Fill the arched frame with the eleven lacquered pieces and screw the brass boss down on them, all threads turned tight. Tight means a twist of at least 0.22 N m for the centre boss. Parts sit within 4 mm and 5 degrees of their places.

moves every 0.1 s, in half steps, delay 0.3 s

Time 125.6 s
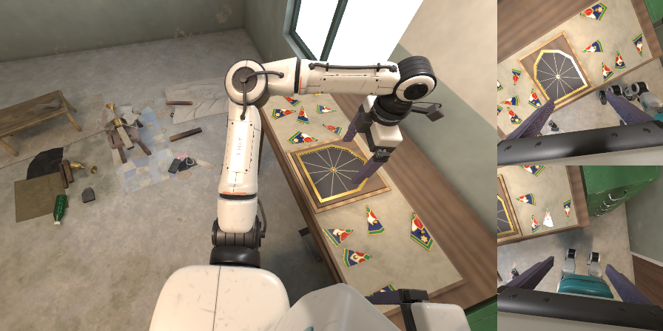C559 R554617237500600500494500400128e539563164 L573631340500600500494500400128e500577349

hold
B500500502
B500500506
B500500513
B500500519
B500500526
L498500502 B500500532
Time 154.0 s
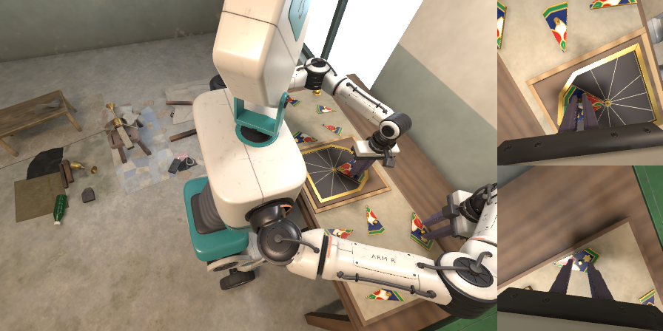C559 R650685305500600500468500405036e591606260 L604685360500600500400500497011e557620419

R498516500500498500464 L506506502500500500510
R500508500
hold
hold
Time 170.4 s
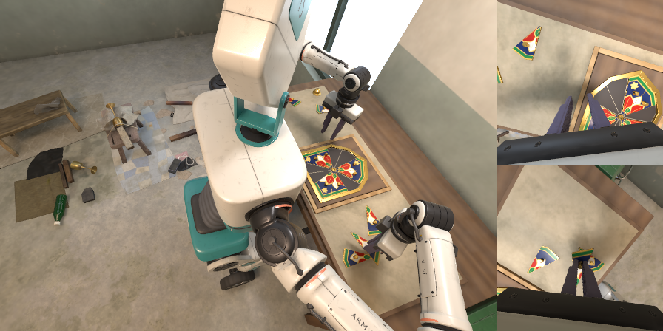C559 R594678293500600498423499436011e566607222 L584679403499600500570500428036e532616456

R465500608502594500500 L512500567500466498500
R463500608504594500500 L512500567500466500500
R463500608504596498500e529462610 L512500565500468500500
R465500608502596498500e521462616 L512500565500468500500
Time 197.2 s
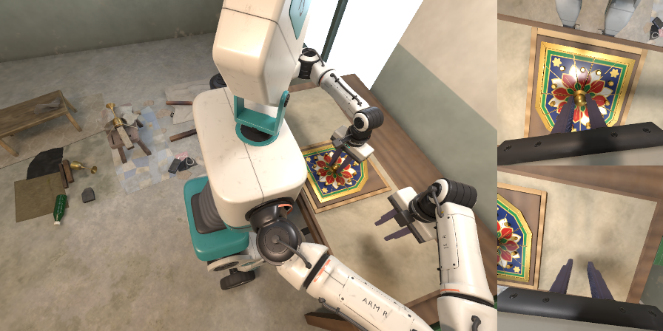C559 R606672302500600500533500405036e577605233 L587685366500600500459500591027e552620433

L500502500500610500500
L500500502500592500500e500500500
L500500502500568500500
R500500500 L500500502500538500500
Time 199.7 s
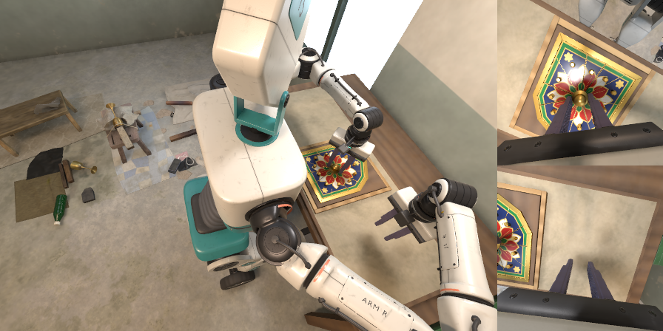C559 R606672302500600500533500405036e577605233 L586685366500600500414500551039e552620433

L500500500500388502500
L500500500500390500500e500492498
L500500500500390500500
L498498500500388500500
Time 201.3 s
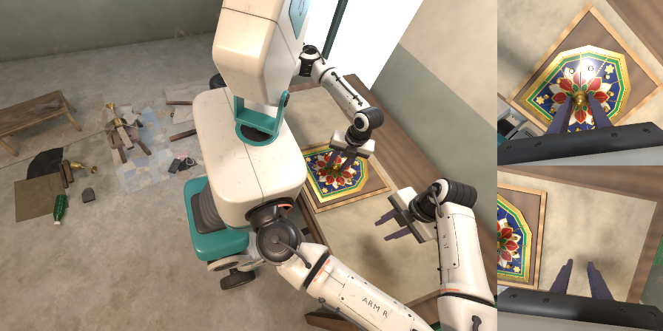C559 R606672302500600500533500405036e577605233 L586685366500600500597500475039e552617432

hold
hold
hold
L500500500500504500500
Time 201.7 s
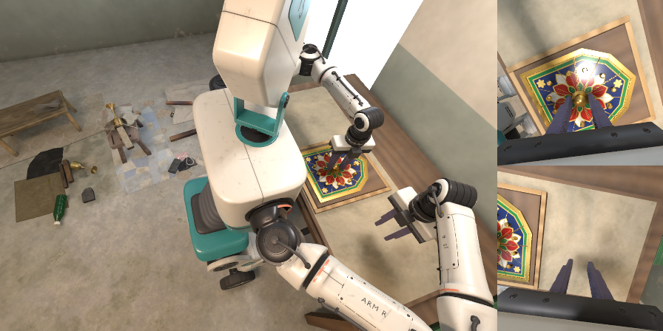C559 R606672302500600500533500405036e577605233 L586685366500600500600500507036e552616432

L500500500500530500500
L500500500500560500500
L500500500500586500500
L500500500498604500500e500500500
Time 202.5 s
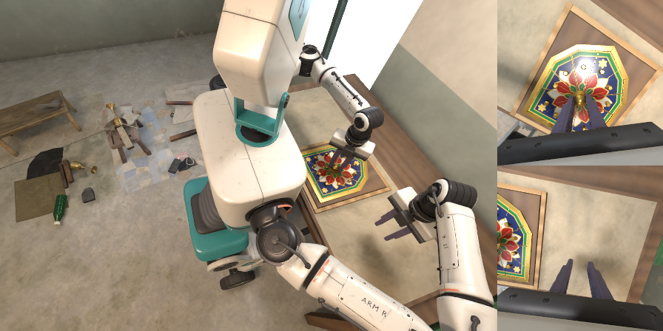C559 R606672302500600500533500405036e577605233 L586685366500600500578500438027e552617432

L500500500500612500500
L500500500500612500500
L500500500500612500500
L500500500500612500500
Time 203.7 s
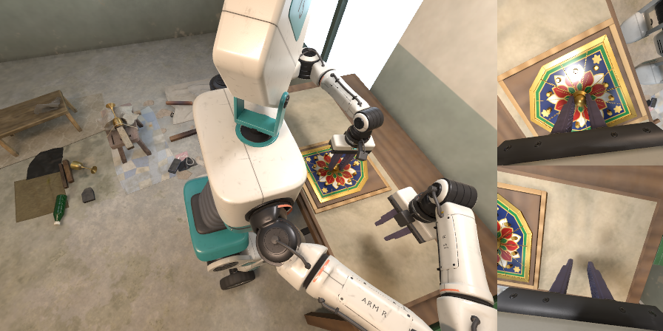C559 R606672302500600500533500405036e577605233 L586685366500600500400500510027e552620432

L500500502500610500500e500500500
L500500502500610500500
L500500500500612500500
L500500500500612500500e500500500
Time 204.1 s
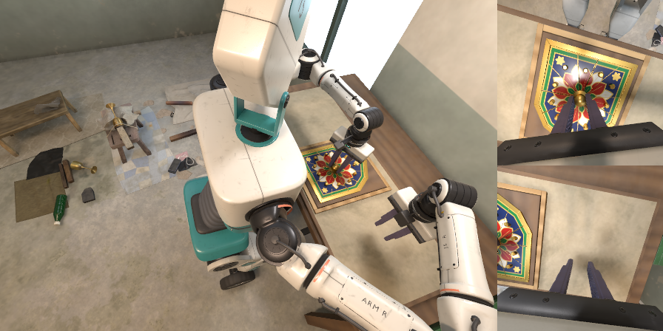C559 R606672302500600500533500405036e577605233 L586685366500600500442500582027e552620433

L500500500500612500500
L500500500500608500500
L500500500500592500500e500498500
L500500500500568500500
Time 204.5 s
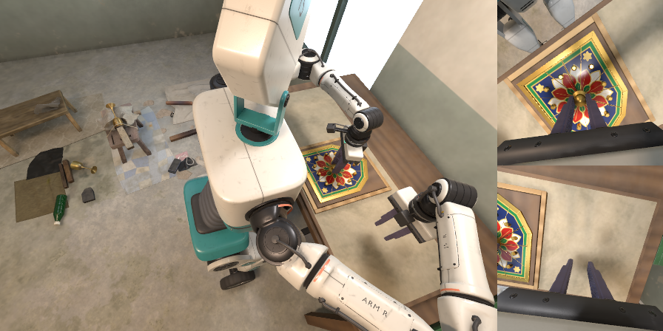C559 R606672302500600500533500405036e577605233 L586685366500600500524500597027e552620432

L500500500500538500500
hold
hold
L500500500500500500512
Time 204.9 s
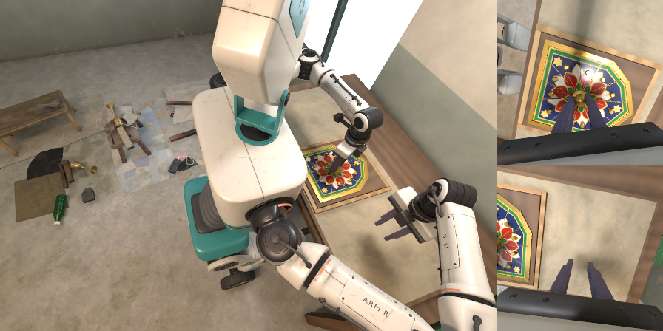C559 R606672302500600500533500405036e577604233 L586685366500600500576500565027e552620432

hold
hold
hold
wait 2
L500500500500494500500
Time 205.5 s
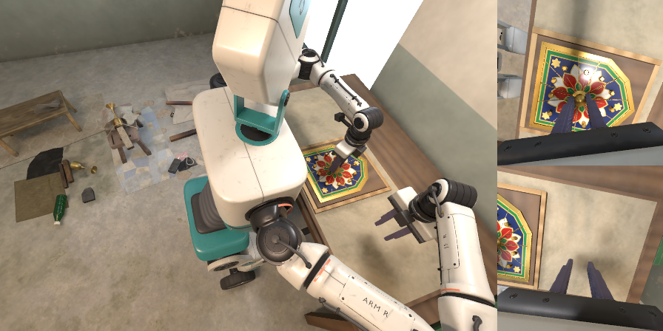C559 R606672302500600500533500405036e577605233 L586685366500600500577500564033e552620432

L500500500500470500500
L500500500500440500500
Re498500500 L500500500500414500500e500496500
L500500500500398500500
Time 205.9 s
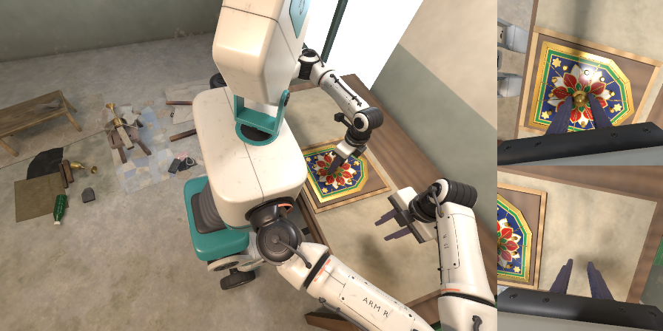C559 R606672302500600500533500405036e577604233 L586685366500600500574500568039e552620432

L500500500500390500500
L500500500500388500500e500498500
Re502506500 L500500500500388500500
L500500500500388500500
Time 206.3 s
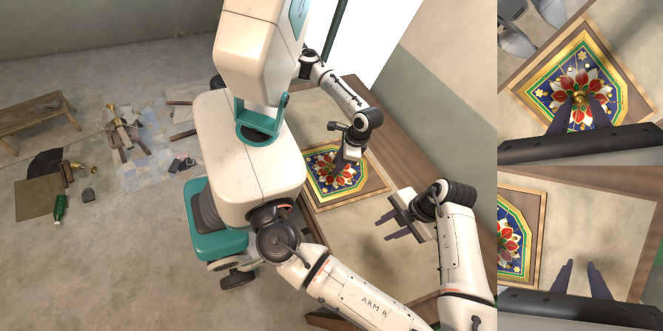C559 R606672302500600500533500405036e576605233 L586685366500600500514500599039e552620433

L500500500500388500500e500498500
L500500500500388500500
L500500500500390500500e500496500
L500500500500390500500
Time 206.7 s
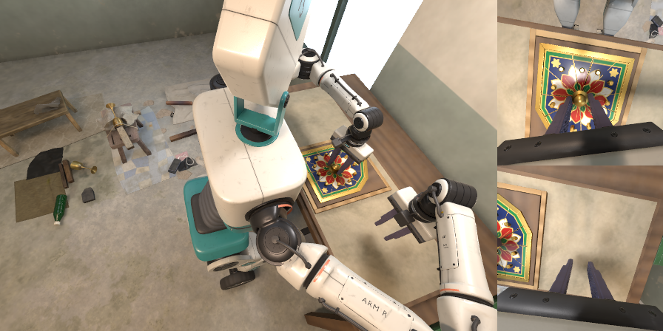C559 R606672302500600500533500405036e577605233 L586685366500600500434500575039e552620433

L500500500500388500500
L500500500500388502500e500492498
L500500500500388502500
L500498500500388500500
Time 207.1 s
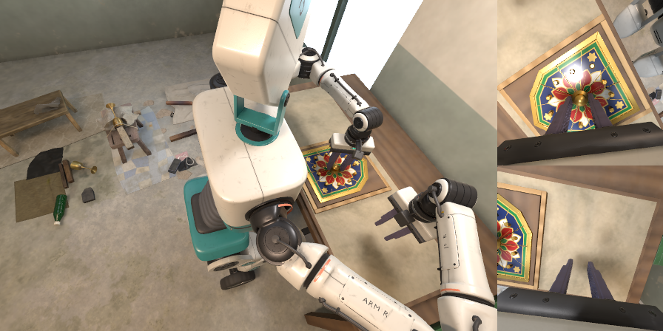C559 R606672302500600500533500405036e577605233 L586685366501600500400501500039e552620433

L500498500500390500500
L500502500500390500500
L500502500500388500500e500494500
L500500500500388500500
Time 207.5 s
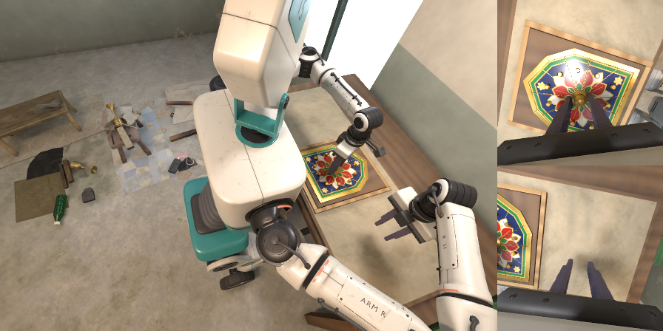C559 R606672302500600500533500405036e577606233 L586685366500600500435500424039e552619433

L500500500500388500500
L500500500500388502500
L500500500498388500500e498494504
L500500500500390500500
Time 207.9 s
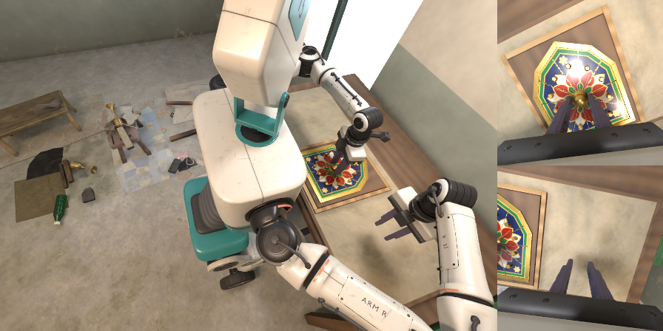C559 R606672302500600500533500405036e577605233 L586685366500600500515500401039e552618432

L500500500500390500500
L500500500500392500500
L500500500500408500500e498496504
L500500500500432500461
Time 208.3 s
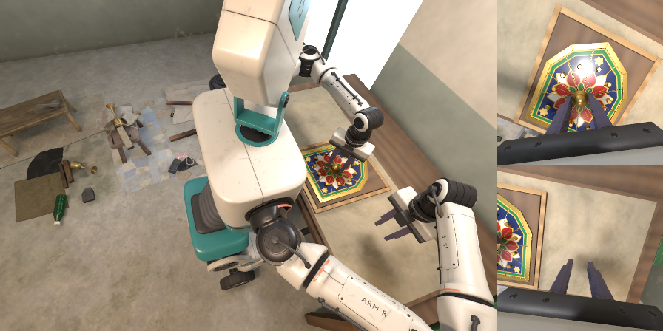C559 R606672302500600500533500405036e577605233 L586685366500600500584500446039e552617432

L500498500500464500500
L500500500500488500500
L500500500
hold
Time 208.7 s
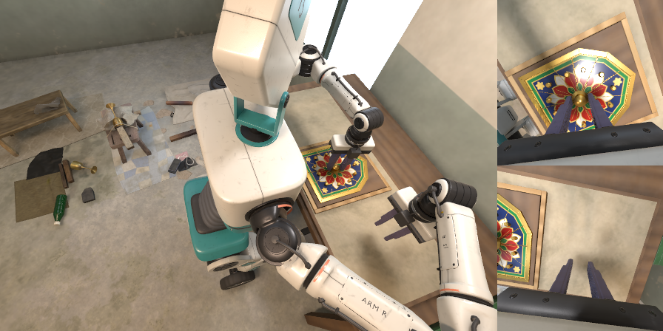C559 R606672302500600500533500405036e577605233 L586685366500600500600500505039e552617432

hold
L500500500500506500500
L500500500500530500500
L500500500500560500500
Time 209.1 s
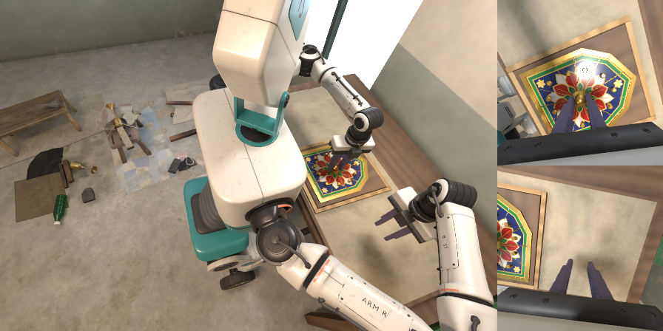C559 R606672302500600500533500405036e577605233 L586685366500600500600500507027e552617432

L500500500500586500500e500500500
L500500500500604500500
L500500500500610500500
L500500500500612500500e498500504
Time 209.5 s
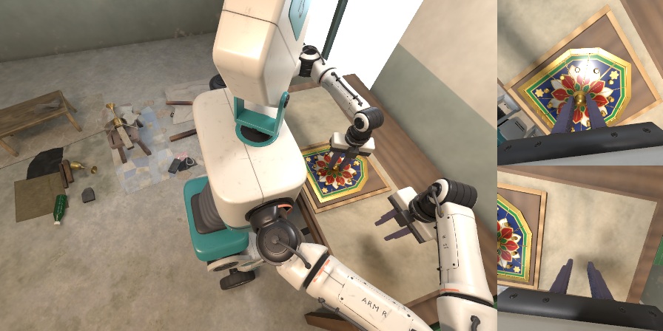C559 R606672302500600500533500405036e577605233 L586685366500600500597500475027e552618432

L500500500500612500500
L500500500500612500500
L500500500500612500500
L500500500500612500500e500498500
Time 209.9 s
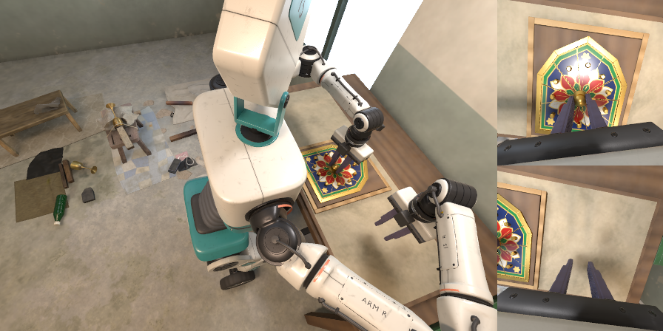C559 R606672302500600500533500405036e577605233 L587685366500600500545500411027e552618432

L500500500500610500500
L500500500500610500500
L500500502500612500500
L500500502500612500500e500500500
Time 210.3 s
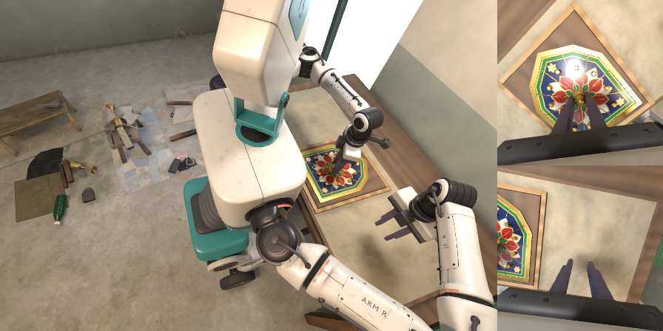C559 R606672302500600500533500405036e577605233 L587685366500600500462500407027e552618432

L500500502500612500500
L500500502500612500500
L500500502500612500500
L500500502500612500500e500500500
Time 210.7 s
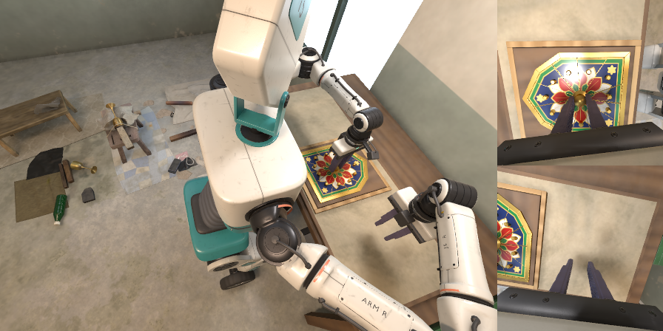C559 R606672302500600500533500405036e577605233 L586685366500600500405500467027e552619433

L500500502500612500500
L500500502500610500500
L500500502500610500500e500500500
L500500502500612500500
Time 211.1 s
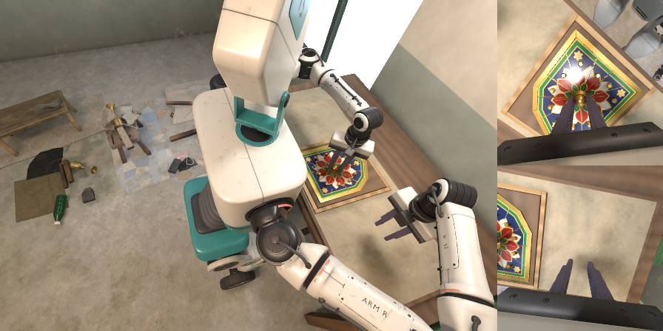C559 R606672302500600500533500405036e577605233 L586685366500600500414500550027e552620433

R500500500 L500500500500612498500
L502500500500612498500e500496498
L500500500500612500500
L500500500500608500500
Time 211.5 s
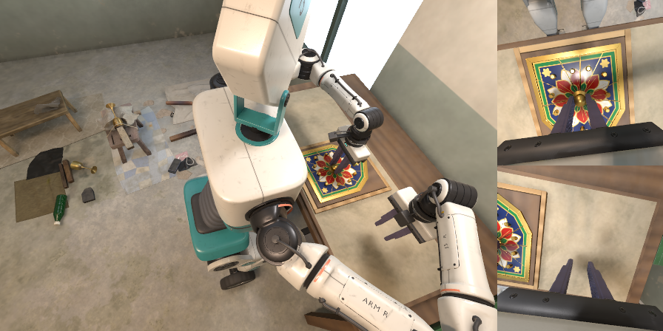C559 R606672302500600500533500405036e577605233 L586685366500600500481500598027e552620433

L500500500500592500500
L500500500500568500500
L500500500500538500500
hold
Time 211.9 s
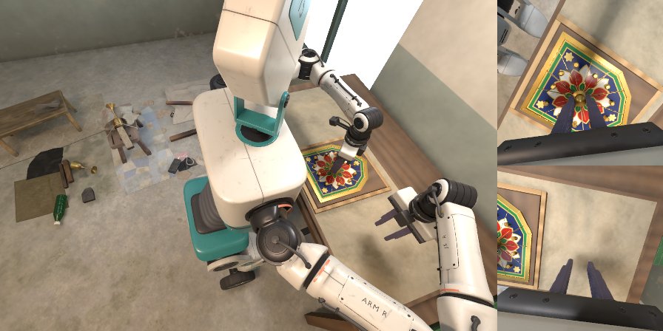C559 R606672302500600500533500405036e577605233 L586685366500600500559500580027e552621433

hold
L500500500500500500512
hold
hold
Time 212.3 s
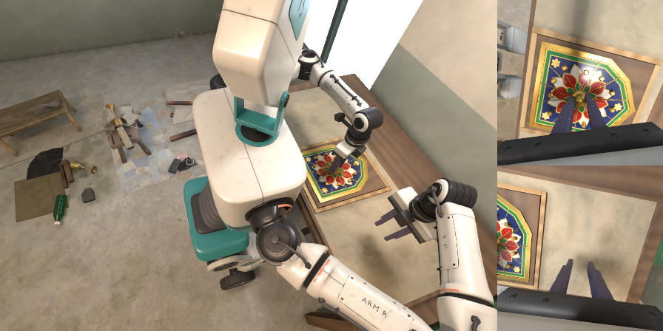C559 R606672302500600500533500405036e577605233 L586685366500600500577500564027e552621433

hold
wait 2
L500500500500494500500
L500500500500470500500e500494500
L500500500500440500500
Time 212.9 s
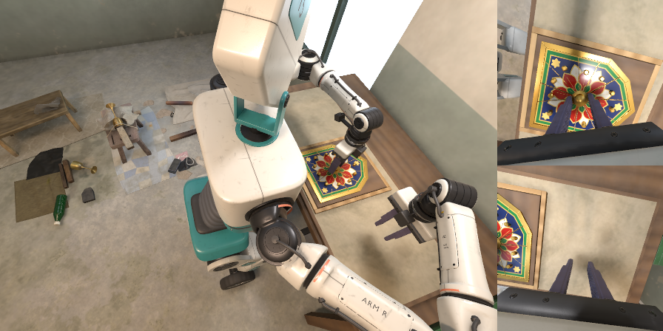C559 R606672302500600500533500405036e577605233 L586685366500600500577500564039e552621432

L500500500500414500500
Re498500500 L500502500500396500500e500498500
L500500500500390500500
L500498500500388500500
